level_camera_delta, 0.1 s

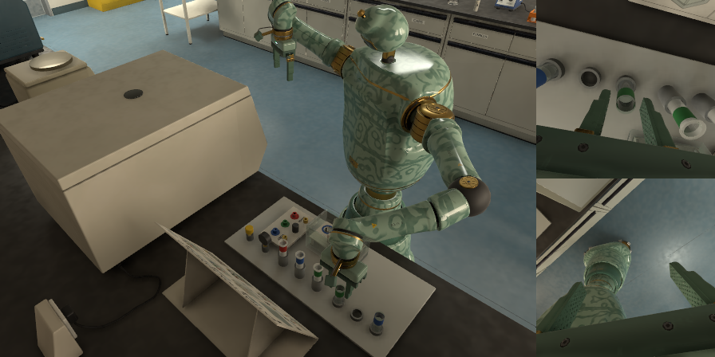R 33 629 1356, 0 100 0, -36 0 93, 110. L 160 911 630, 0 100 0, -72 0 69, 40. Base. Camera 990, -2 64 77, 100 3 0

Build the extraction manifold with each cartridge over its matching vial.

R500500500 L499504499500500500500
